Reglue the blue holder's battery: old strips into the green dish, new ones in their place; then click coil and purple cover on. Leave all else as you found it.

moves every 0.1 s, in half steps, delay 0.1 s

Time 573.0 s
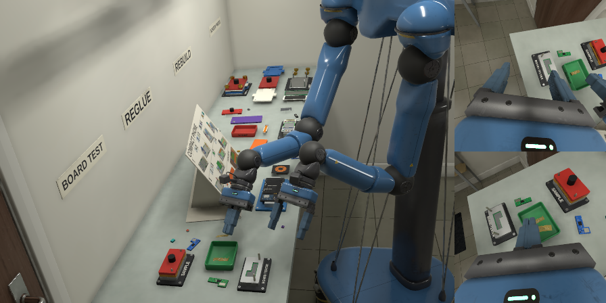C527 R474713527463565433413500549001e550682625 L516700506457571444420500560080e608698558

hold
hold
hold
hold
hold
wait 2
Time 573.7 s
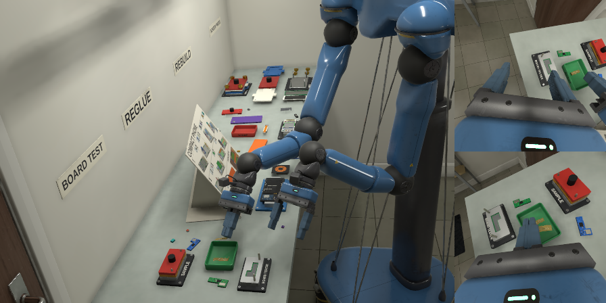C527 R473714527462564433413500549001e550681624 L516699506457571444420500560080e608698558

hold
R499514492
R498528484
R499530479
R498530482
R498528490
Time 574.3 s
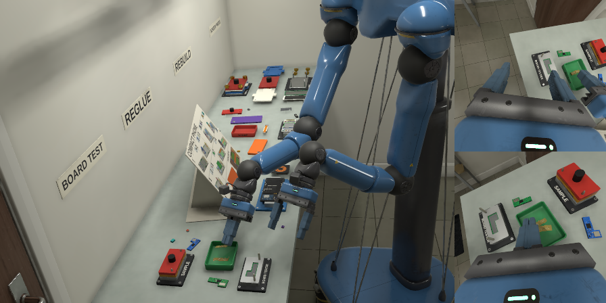C527 R473720523462564433413500549001e549680622 L516699506457571444420500560080e608698558

R500524496502500499517
R502514499
hold
hold
hold
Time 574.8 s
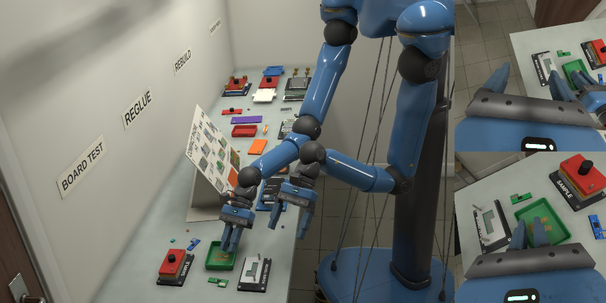C527 R473724522462565434413500549018e548678621 L516699506457571444420500560080e608698558

hold
R500480500
R501458502500498504500
R502444510497494516500
R506440521498488529508
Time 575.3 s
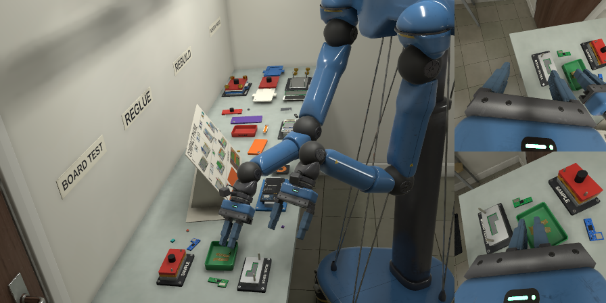C527 R473718523461563433412498548018e549679621 L516700506457571444420500560080e608698558

R511442536503484537500
R516448549507484542500
R519456563513482546500
R521458573521480550500
R520460584528480554500
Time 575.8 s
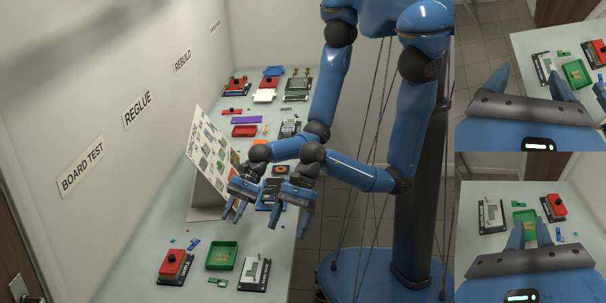C527 R477704536450551430414461532026e558689633 L516699506457571444420500560080e608698558

R518464594533480556500
R513468600538482556500
R510468603543484554500
R505470607547486553500
R499472607548488550500
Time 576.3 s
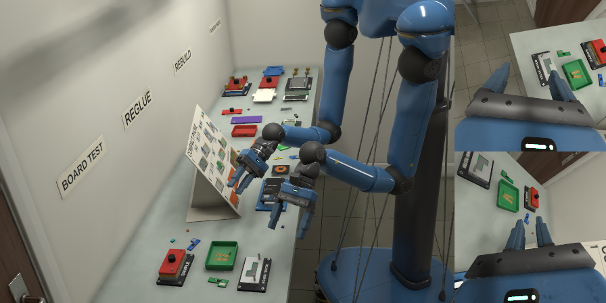C527 R481694563437546438444417496026e571696649 L516699506457571444420500560080e608698558

R493472607551492545500
R487470609551496541500
R483470609550498537500
R478470608551500534500
R474470608550504531500
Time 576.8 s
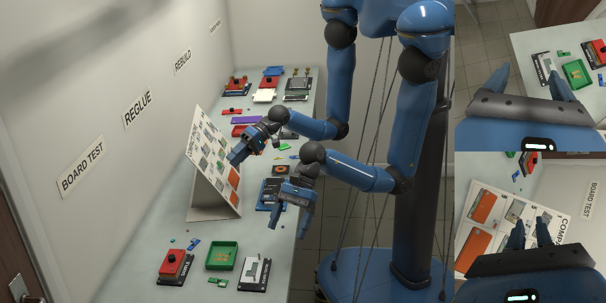C527 R479686590423544453478413456026e581699659 L516699506457571444420500560080e608698558

R473468606548506525500
R471468607549508523500
R472468608548510521500
R472466608547510517500
R471466607545512513500
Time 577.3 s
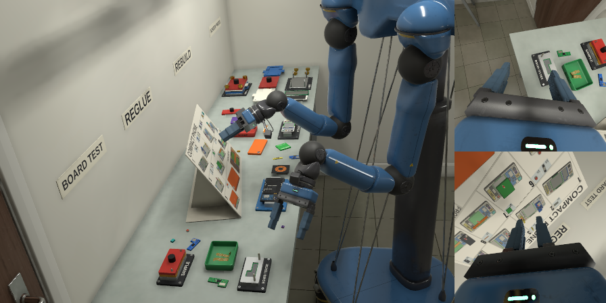C527 R473677620411540477493439421026e584699662 L516699506457571444420500560080e608698558

R470468609547514511500
R472468608548514508500
R472466608546514504500
R474468610546516502500
R474470610546516498500
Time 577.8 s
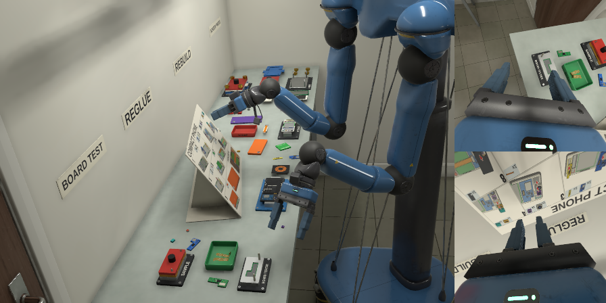C527 R465667652407536507486482403026e579699662 L516699506457571444420500560080e608698558

R476474609548516493500
R477476611550516490500
R476478613548516486500
R475482612550514479500
R475488612550512473500
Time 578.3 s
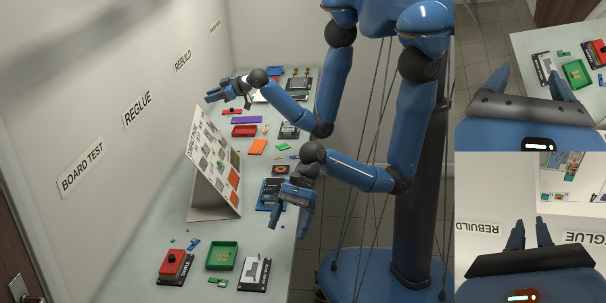C527 R459660683413535536474528408026e568697663 L516699506457571444420500560080e608698558

R475498612549512465500
R472506610551510458500
R471518607549506448500
R472532602546502438500
R471546594541498432500
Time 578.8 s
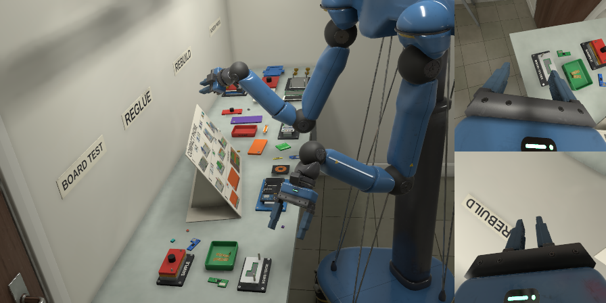C527 R452662713433544560490575434026e551692669 L516699506457571444420500560080e608698558

R472558587537494427500
R479568576530492425500
R486576565523490423500
R494580553517486425500
R501582544512484427500
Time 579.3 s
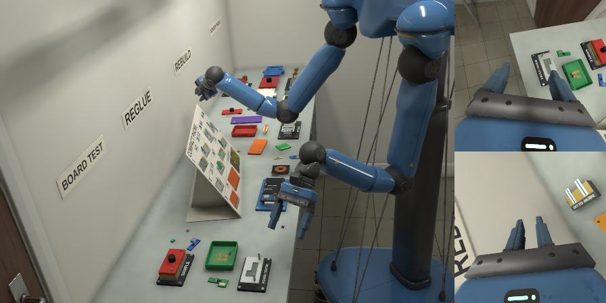C527 R446680734465561571551576459026e537683676 L516699506457571444420500560080e608698558

R511586536505484428500
R522590530503484428500
R534594522500484430500
R542594515497484433500
R541576508494486444500
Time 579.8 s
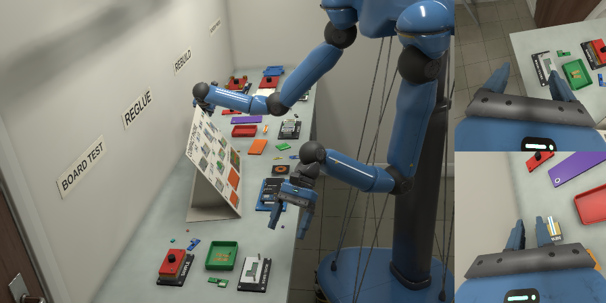C527 R452706743501571571593525473026e529676680 L516699506457571444420500560080e608698558

R535556502494488460500
R519528499497494480500
R506508500
hold
hold
hold
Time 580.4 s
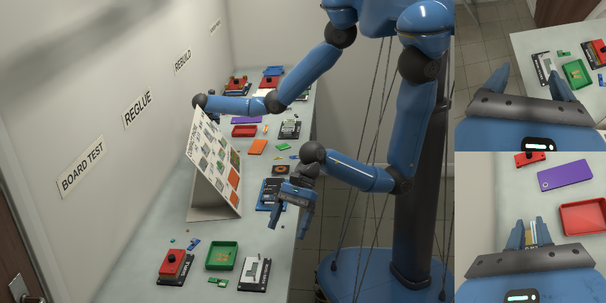C527 R458716744514571569598500480026e527674681 L516699506457571444420500560080e608698558

hold
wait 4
R506524511500502500500
R509546520
R507542514500502500500
R501524504
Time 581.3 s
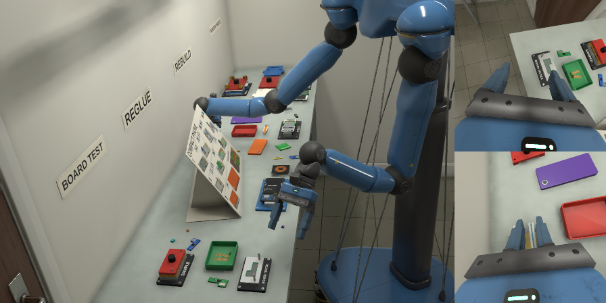C527 R460722746515571569598500478026e527674682 L516699506457571444420500560080e608698558

hold
R499500498
hold
hold
R500500500499500498484
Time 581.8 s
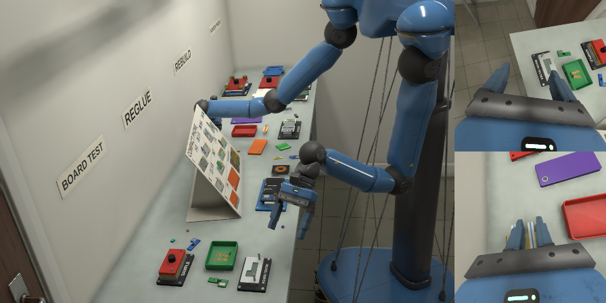C527 R459724746515571569598500478026e526673682 L516699506457571444420500560080e608698558

hold
hold
hold
hold
hold
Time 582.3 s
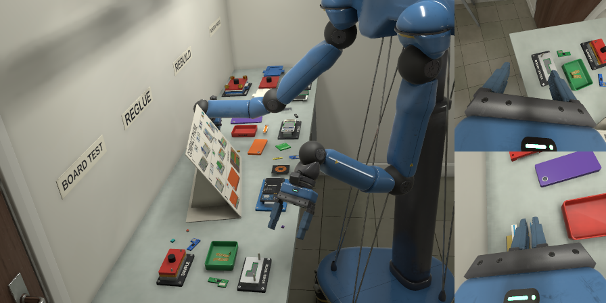C527 R459724746516571569598499478012e526673683 L516699506457571444420500560080e608698558

R500498500501500502497
R500494500
R500488500
R500478500
R502472499
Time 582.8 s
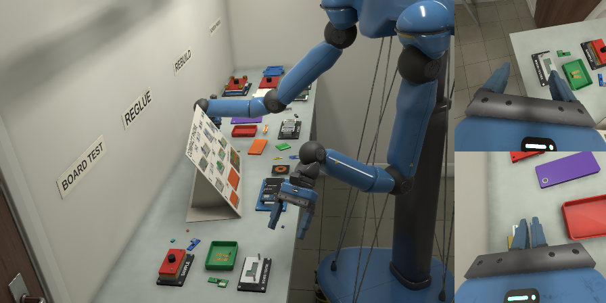C527 R459722746515571569598500478012e527673682 L516699506457571444420500560080e608698558

R503482501
hold
R500500500
hold
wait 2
R504476499
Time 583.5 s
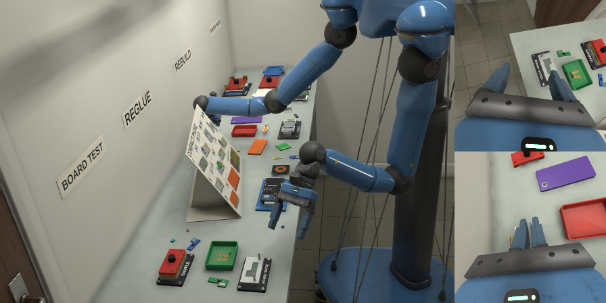C527 R459719746515571569598500478012e527674682 L516699506457571444420500560080e608698558

R507452495500498500500
R515442484499496498500
R526442473499496498500
R537452463500494500500
R545466456500494500500
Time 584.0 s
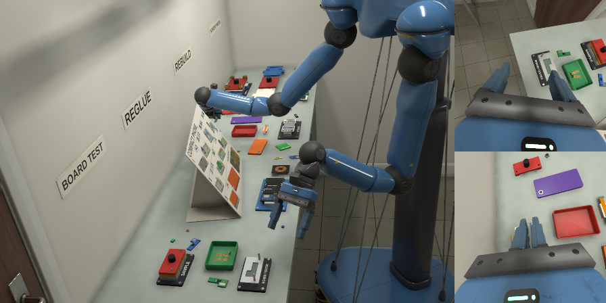C527 R463708743514571569598500480012e531678680 L516699506457571444420500560080e608698558

R555482446500492500500
R559492435500490500500
R564502430499490498500
R566508425499488498500
R564514419500484500500
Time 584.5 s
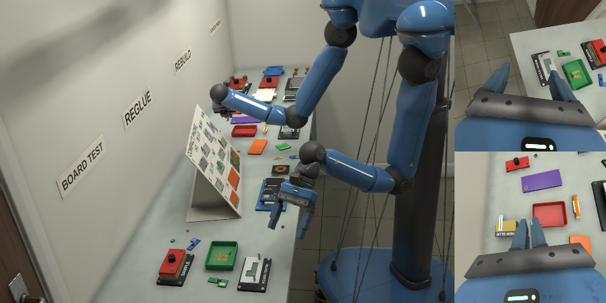C527 R478703727507572569599500489012e547689672 L516699506457571444420500560080e608698558

R561518416500482500500
R553518412499480498500
R543516408499476498500
R534514402500472500500
R527512400500468500500
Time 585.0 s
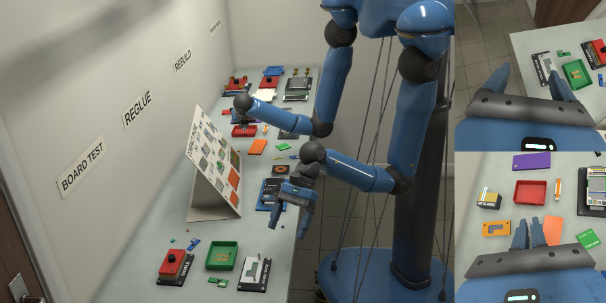C527 R493707702494572569600500509012e569697663 L516699506457571444420500560080e608698558

R522508398499464498500
R519506395499462498500
R516504394500460500500
R516500394500458500500
R516500394500458500500
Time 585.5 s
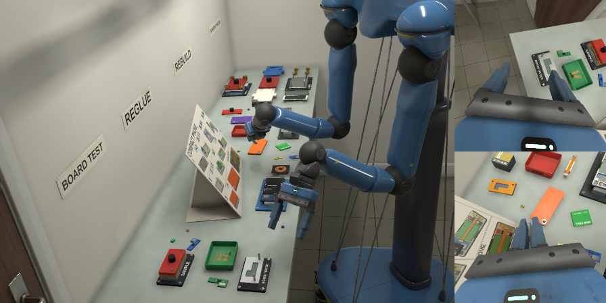C527 R499708674471571564591500542012e584699663 L516699506457571444420500560080e608698558

R516500392500456500500
R517498389500456500500
R517498389497456499500
R517502389497454499500
R517504389500456500500
